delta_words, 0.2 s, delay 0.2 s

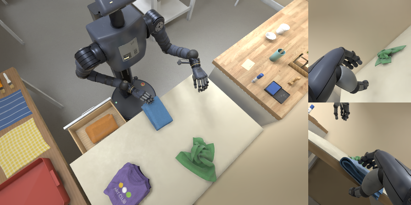R -17 1031 450, 66 61 -43, 51 -79 -34, 70, tips 15 4 125, 21 89 125, 4 89 125, -12 90 121, -27 89 109. L 304 853 459, 15 77 -62, -19 64 75, 46, tips 15 -16 124, 21 -77 125, 4 -78 125, -12 -78 122, -28 -80 109. Base. Camera 1839, 2 92 38, 100 -2 0

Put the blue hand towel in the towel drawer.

R right 3 up 2 near 5 tipaway 0 close 1t500500500i500500500m500500500r500500500l500502500 L right 0 close 1t500500500i500500500m500501500r500501500l500500500 B500500500
